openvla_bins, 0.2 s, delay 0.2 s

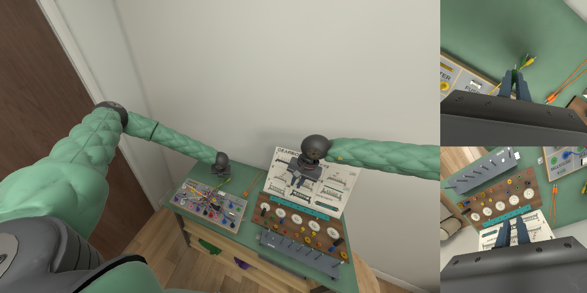R 330 163 639, 1 77 63, -82 -36 44, 14. L 8 185 930, 3 54 84, 100 3 -6, 11. Camera 827, 0 -78 -63

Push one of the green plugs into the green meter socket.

128 128 128 128 128 128 32 128 131 113 90 131 139 0
